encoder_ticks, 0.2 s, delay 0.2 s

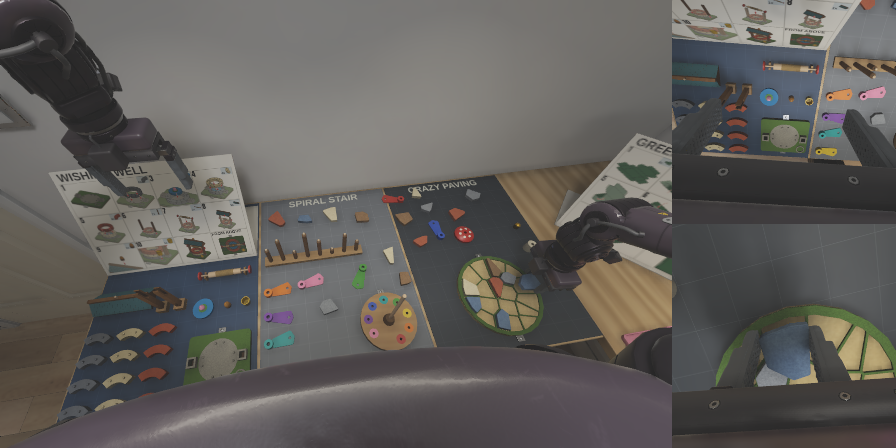R joints 70 91 -106 93 -56 -11 10, 311 -572 47, -2 -17 -99, -99 14 0, 43. L joints 136 43 -133 98 -78 30 136, 497 278 346, 0 0 -100, 0 -100 0, 110. Torso joints 808. Base. Head -8 56. Camera 125 -12 704, 55 -8 -83, -14 -99 0
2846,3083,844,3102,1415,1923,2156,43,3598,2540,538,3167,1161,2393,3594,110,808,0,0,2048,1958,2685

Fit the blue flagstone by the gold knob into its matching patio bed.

2821,3054,829,3074,1453,1930,2160,53,3599,2541,538,3167,1161,2392,3594,110,808,0,0,2048,1956,2685
